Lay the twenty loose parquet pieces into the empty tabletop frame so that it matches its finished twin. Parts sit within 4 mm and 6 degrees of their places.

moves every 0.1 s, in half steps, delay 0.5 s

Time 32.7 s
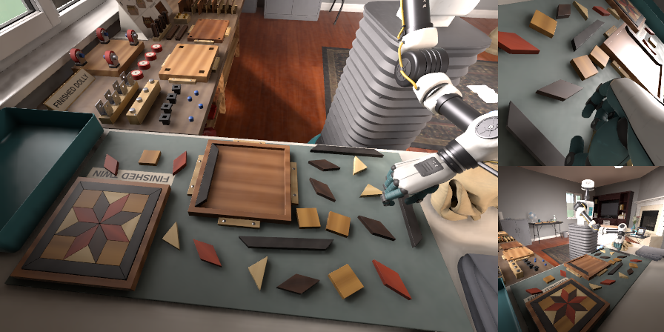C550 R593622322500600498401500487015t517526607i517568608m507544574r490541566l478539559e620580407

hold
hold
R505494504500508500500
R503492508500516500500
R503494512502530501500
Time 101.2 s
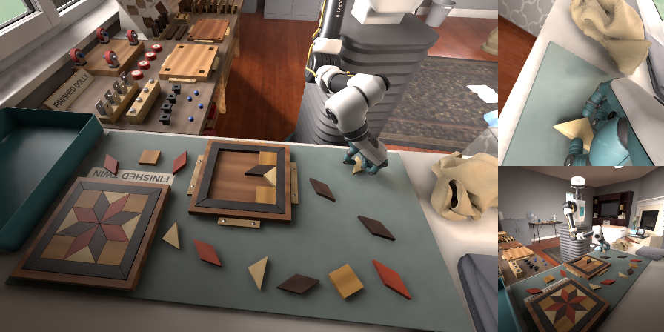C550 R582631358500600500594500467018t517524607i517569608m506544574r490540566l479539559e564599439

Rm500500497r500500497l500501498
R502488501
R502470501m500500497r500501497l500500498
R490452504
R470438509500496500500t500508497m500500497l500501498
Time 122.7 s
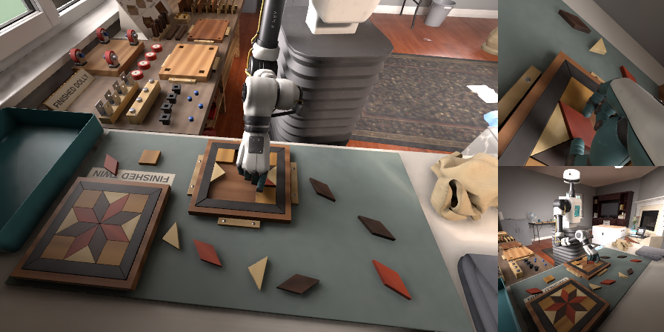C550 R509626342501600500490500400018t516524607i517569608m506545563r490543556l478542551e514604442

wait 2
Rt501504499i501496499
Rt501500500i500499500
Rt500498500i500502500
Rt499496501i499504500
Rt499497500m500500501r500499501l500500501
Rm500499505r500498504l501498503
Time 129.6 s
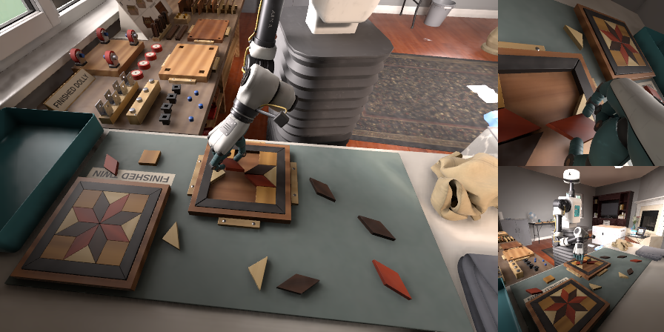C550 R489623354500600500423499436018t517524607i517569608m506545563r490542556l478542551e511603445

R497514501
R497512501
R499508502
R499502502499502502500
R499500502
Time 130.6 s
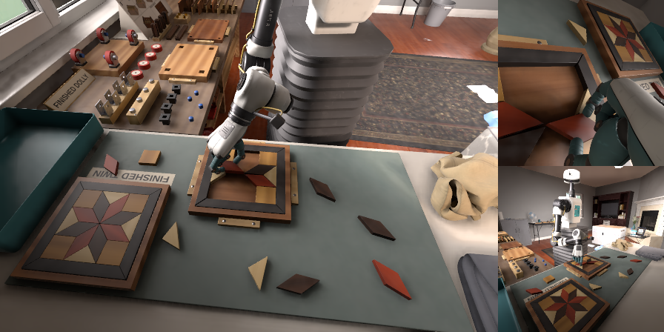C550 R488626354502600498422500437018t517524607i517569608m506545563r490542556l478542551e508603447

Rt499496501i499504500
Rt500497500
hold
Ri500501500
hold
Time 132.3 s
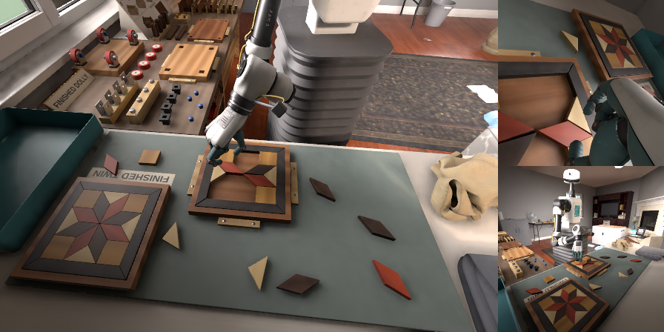C550 R488617354502600498422500437022t517521606i517573608m506543570r490541561l478539555e507603444

Rt548544491i505554500m497553551r496525548l497507530
Rt538559475i508554490m498597530r491576548l487539545
Rt509560466i508540481m500598496r493598519l478575525
Rt491543474i506515489r496581484l483575497
Rt489523484i504506495m501511492r501530485l494545483
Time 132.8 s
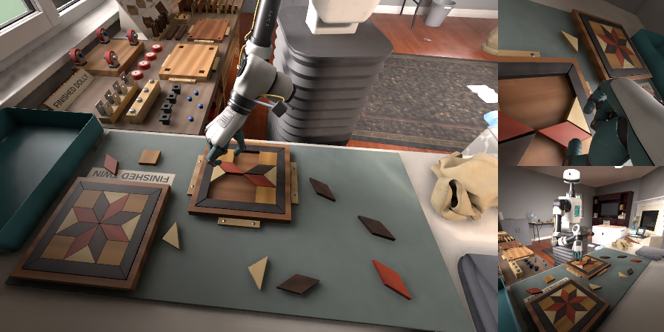C550 R488617354502600498422500437022t523524608i516578610m506543578r490540566l479539559e507603443

Rt494504498i499491509m500492506r501506494
Rt497486510i492462525m499455520r501476514l501495504
Rt489470515i490430527m500414500r503433512l506459516
Rt476458510i494423515m502410463r506408479l516426496
Rt468456497i499444501m503443453r506428453l517431468
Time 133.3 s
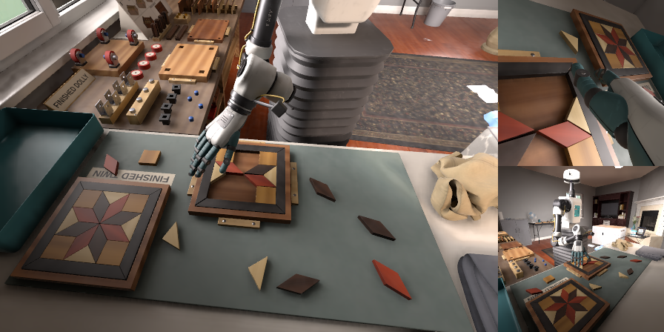C550 R488617354502600498422500437028t561602574i526641600m504649606r483640603l459618590e507603443

Ri502470496r504468455l506461460
Rt485483494i501490498l505490475
Rt494497496m500499494r500499493l504499493
R499496497t497498499i500498500r500501495l501500495
R487502484500502500500t498498499
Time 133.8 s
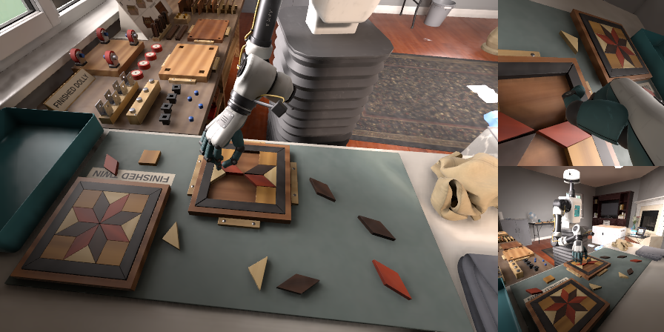C550 R488617354502600498422500437000t542569588i516567628m505550597r488554604l473560598e507603443

R471506462500504500500
R446506427500506500500
R423500398502508501500i500499500
R411496382501510503500
R407496381501512503500i500499500
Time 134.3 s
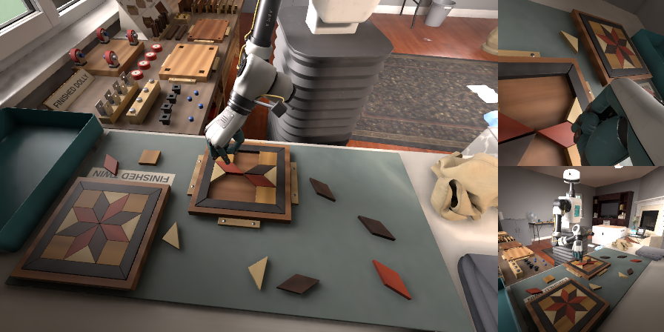C550 R487618353502600498422500437000t522545580i517548624m506543575r490540567l478538561e506602443

R409494381499512502500
R412494385499512502500i500501500
R427498404499510502500
R447506430
R472506462498502504500i500502501
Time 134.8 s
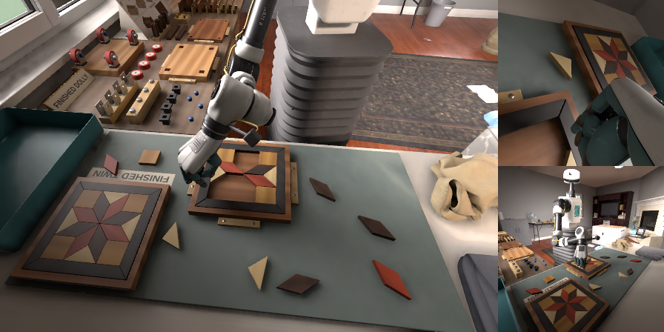C550 R472619333501600499418501442000t521544580i517547624m506543575r490540566l478538560e497597427

Ri500502501
R501496498499500502500
hold
hold
hold
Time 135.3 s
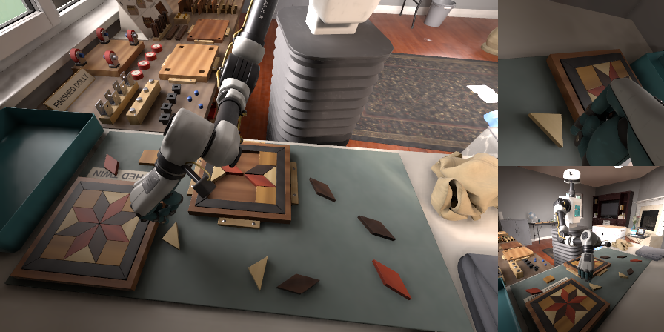C550 R453620310501600500414501449000t521544580i518546624m506543575r490540566l478538560e496584400

R502516501500502500500
R503534499
R503538499
R503524499
R510508496
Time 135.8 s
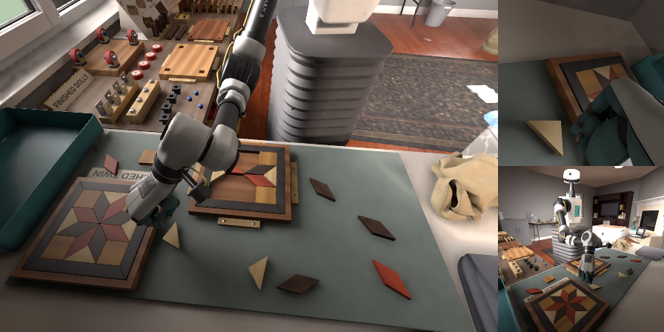C550 R453620309500600500414500449000t521544580i518547624m506543575r490540566l478538560e496584400

R521500491
R527496487
R526496489
R516496494
hold
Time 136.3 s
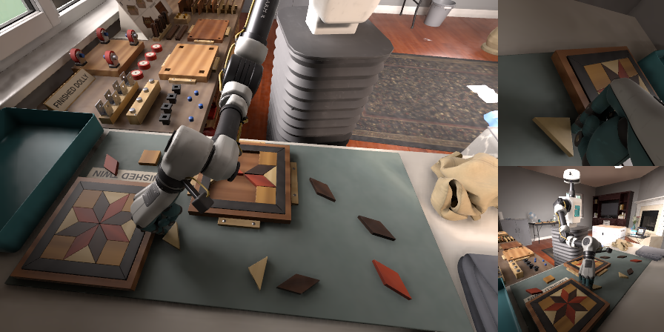C550 R453627309500600500414500449000t521544580i518548624m506543575r490540566l478538560e498584399

hold
hold
R501480503
R500464504
R500446504
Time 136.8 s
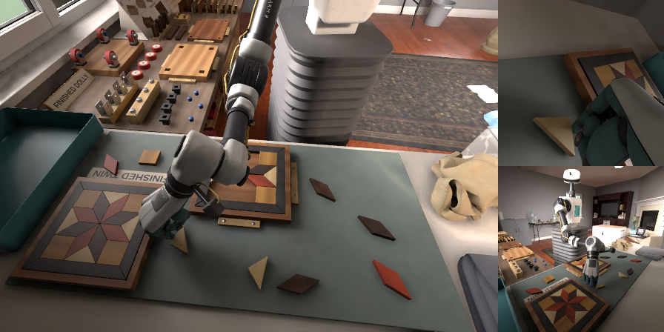C550 R458627306500600500414500449000t521544580i518548624m506543575r490540566l478538560e502584397

R501442503
R502456501
hold
R501494503
hold
hold
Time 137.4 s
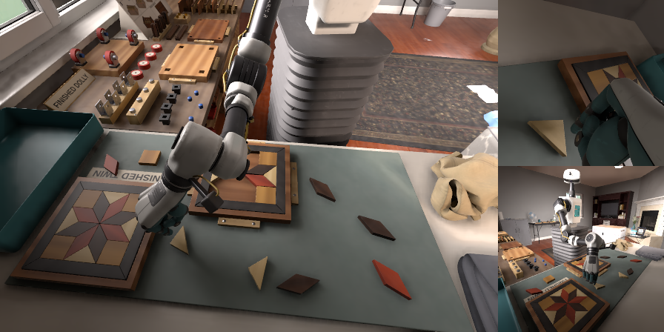C550 R458621306500600500414500449000t521544580i518548624m506543575r490540566l478538560e501583397

hold
Ri499501500
Rt500501508i498509503
Rt498492529i497528504
Rt495468543i496547502l501500500
Rt495449534i499547498
Rt497454515i501535495
Rt499472500
Rt499488498
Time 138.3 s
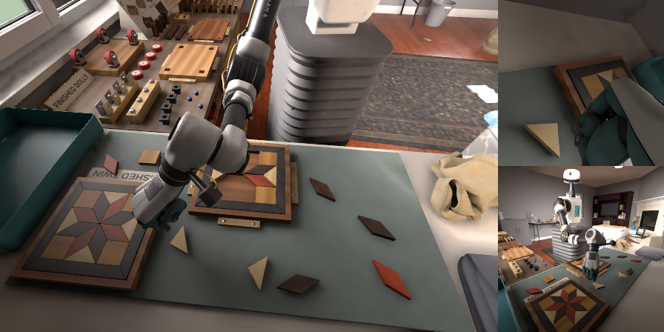C550 R457617306500600500414500449000t521544582i517548625m506543575r490540566l478538560e500583396

Rl501501500
hold
R504496502499502502500t500506501i499495500
R510502496499514502500t500514501i499488500
R517510490500526500500t500515500
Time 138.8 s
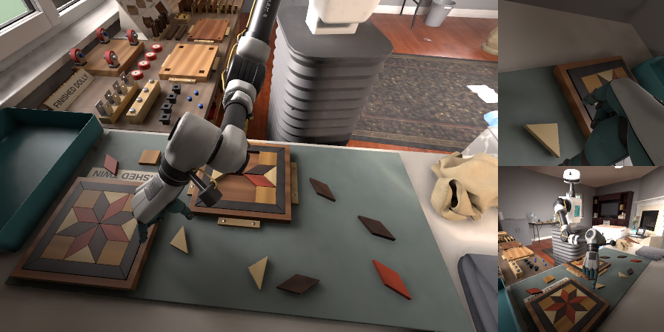C550 R457617306500600500414500449064t515493624i515601625m506543575r490540566l478538560e500583396

R522526483500536500500t500513495
R522538483500536500500t500511488i500493488
R517532490500526500500t501511484i501489482
Rt501510487i501490484
Ri502492492
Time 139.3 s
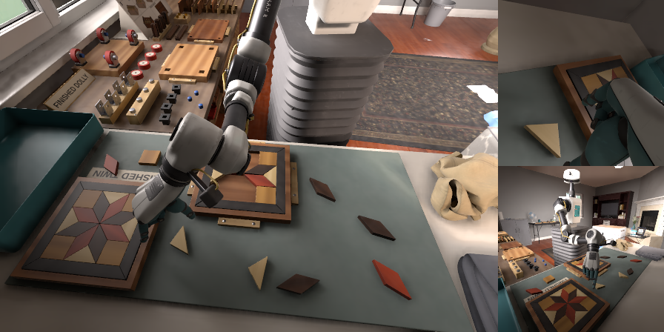C550 R458618306500600500411500454055t515498624i515592627m506543575r490540566l479539560e503582394

Ri500496498
Rt500502499i500499499
Rt500504499i500498499m500500499r500500499l500500499
Rt501502500i500500501r500499500
Rt500502500i500497500r500500499
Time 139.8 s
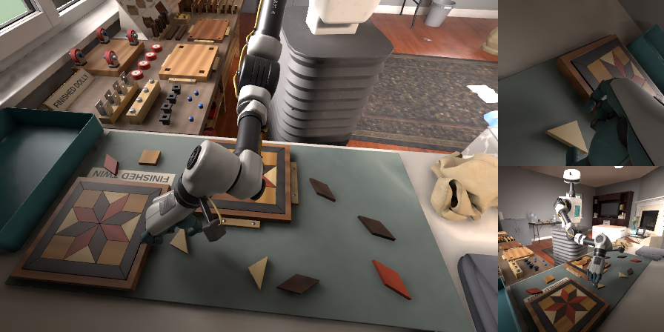C550 R462624303500600500404500473031t516515609i516578609m506543575r490540566l479539560e508578388

Rt501504500i501494499m500500497r500500497l500500497
Rt500499500i500499500m500500501r500501500l500500501
Rt500499500m500500501r500500501l500500501
hold
hold
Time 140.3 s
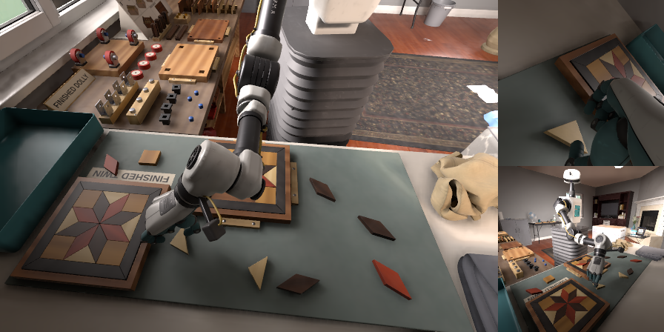C550 R462624303500600500404500473023t516520606i516574608m506543574r490540566l479539559e508578388

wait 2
R502512501
R503526499499498502500
R503532499
R503524499
R502510501
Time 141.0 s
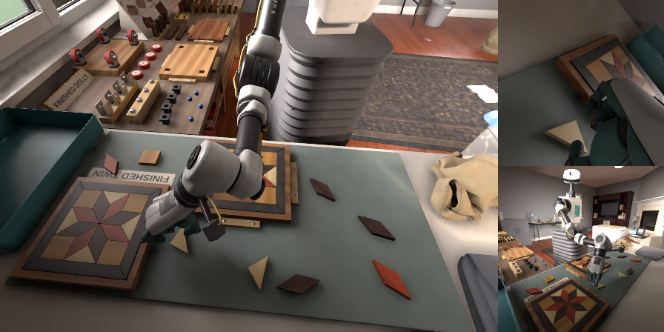C550 R462624303500600500404500473022t516521606i517573608m506543574r490540566l478539559e508578388

R503502503498500499500
hold
Rt501505500i501495500
hold
Ri501495500
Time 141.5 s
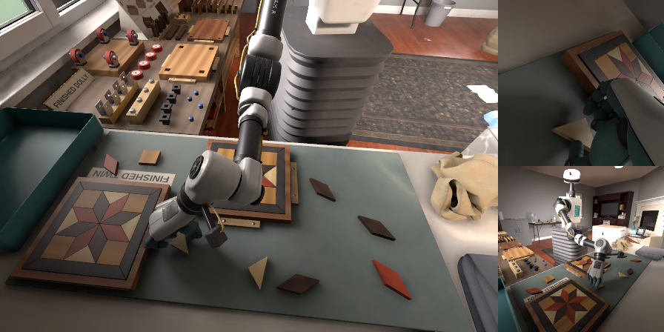C550 R462630302499600500404499472022t516521606i517573608m506543574r490540566l478539559e509578388

Rt500499500i500499500
Rt500502499i500496498m500500498r500500499l501500499
Rt500506498i501494497m500500497r500500497l501500497
Rt500507498i501493497m500500497
Rt500508498i501492498m500500497r500500497
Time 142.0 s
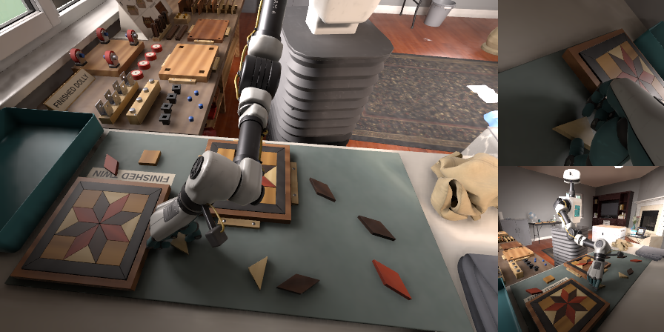C550 R462631303500600499404500472018t517523607i517569608m506543574r490540566l478539559e509578388

Ri501492497m500500497r500500497l501500498
Rt501507498i501493498m500500497l501500498
Rt501504498i501495498m500500497r500500497l500500498
Ri501496499m500500497r500500497l500500498
R502486501t500503499m500500497r500501498l500501498
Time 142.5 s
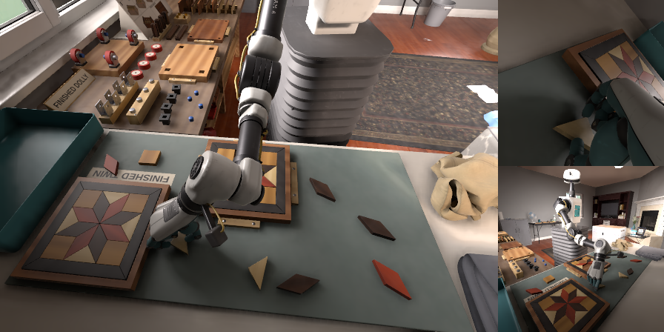C550 R462631303500600499404500472017t517524606i517569608m506543571r490540563l479539557e509578388

R502470501m500501498
R506450507500498500500l500501499
R512438518500496500500r499502499
R528444538500488500500
R543466562500480500500t500504498i501495498
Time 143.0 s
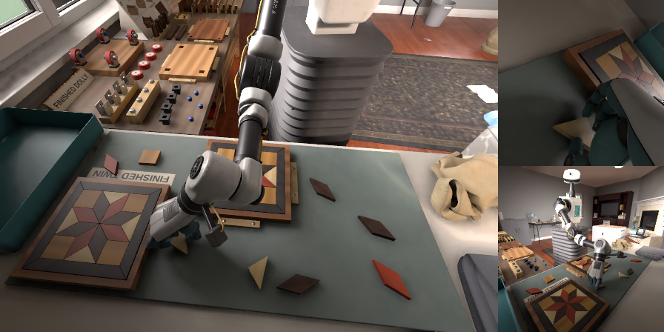C550 R462630303500600499404500472017t518524607i517569608m506544566r491540559l479540553e509578388

R557488581500470500500t500505498i501494497m500500499r500501499l500501499
R564498594502462501500t500506498i501493497
R569498603502454501500t500507498i501492497m500500498r500501499
R574498614502444501500t500508497i501491496r500500499
R576498619501436498500l500500499
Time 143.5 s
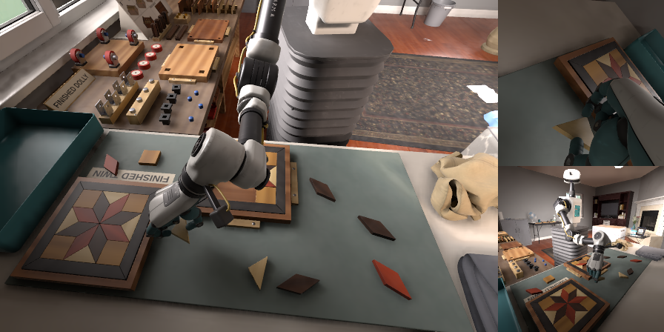C550 R466620308500600499406499465018t517524607i517569608m506544565r490542558l479541552e507585396

R574498622501430498500m500501500
R574498624501426498500i501491497
R573498626500420500500
R570502618501422498500
R558512598501432498500
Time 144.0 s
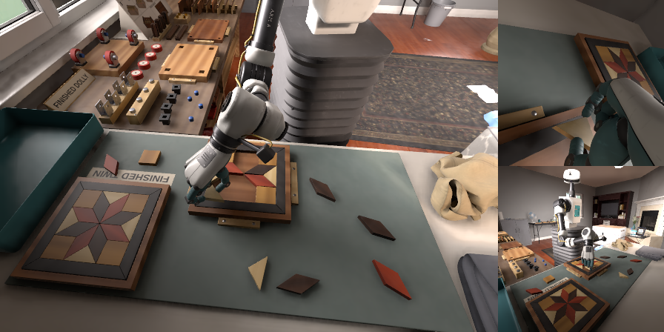C550 R480620330499600499423499436018t517524607i517569608m506544563r490543557l478542552e507598418

R542520570501450498500
R524516536501472498500
hold
R504500500
hold
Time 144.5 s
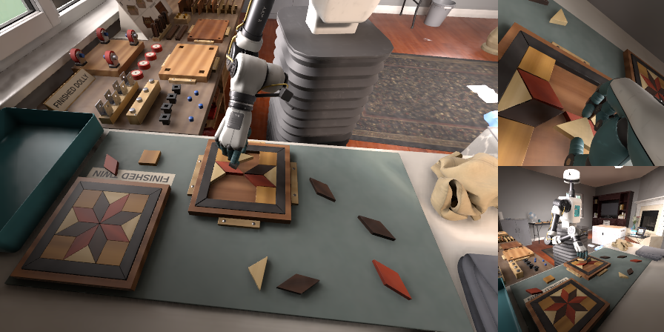C550 R498620360499600499478499403018t517524607i517569608m506545563r490543556l478542551e494598460

hold
R501502498500498500500
R501508498502494501500
R501512498
R501514498
